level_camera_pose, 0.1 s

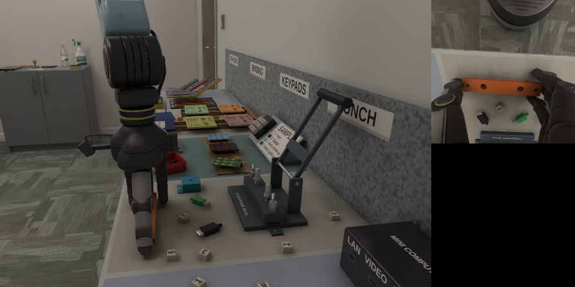R -133 326 543, 1 100 0, -16 0 99, 152, tips 0 -95 175, 30 67 179, 0 86 176, -30 67 179. Camera 351, 0 33 94, 100 1 0
R467582386501600500484500599152t500500500i500500500m500500500r500500500

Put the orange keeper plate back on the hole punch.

R467579386500600500484500599143t500514505i500501500m500480504r500501500
